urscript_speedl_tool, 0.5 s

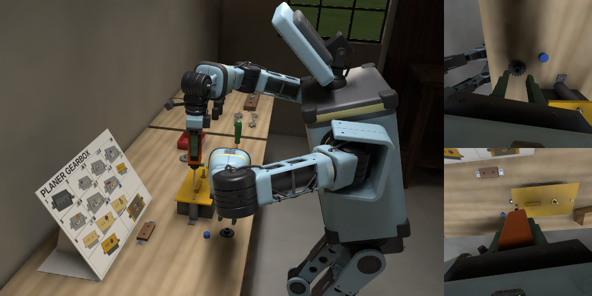R -62 549 1120, -1 100 0, 3 0 100, 42. L 50 755 1041, -1 100 0, -93 -1 36, 35. Base. Camera 815, 2 44 90, 100 -4 0

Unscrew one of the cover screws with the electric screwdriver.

speedl(in_tool([-0.031, 0.214, -0.016, 0.00, 0.00, 0.00]), a=5) # right
rq_move(181) # right
speedl(in_tool([0.000, 0.000, 0.000, 0.00, 0.00, 0.00]), a=5) # left
rq_move(173) # left
set_base([0.000, 0.000, 0.000])
